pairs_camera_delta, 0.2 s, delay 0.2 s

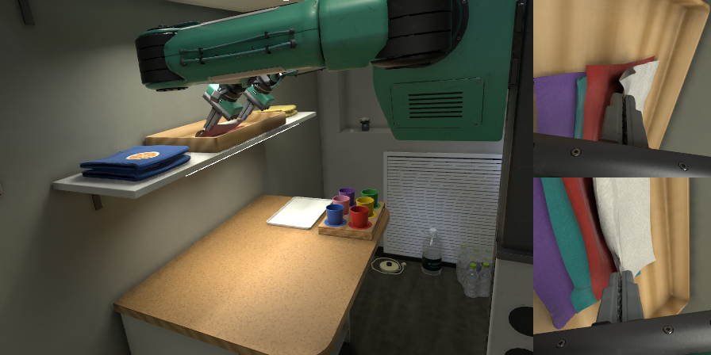R -82 -217 1254, -52 66 54, -71 -68 16, 2. L -177 -158 1099, -52 66 54, -71 -68 16, 2. Base. Camera 601, -10 -95 -30

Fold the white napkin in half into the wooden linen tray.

R: position x=+0 y=+0 z=+1 grip=+13 | L: position x=+0 y=+0 z=+0 rotation rx=+0.3 ry=+0.1 rz=-0.3 grip=+13 | base forward=+0 left=+0 turn_left=+0.0
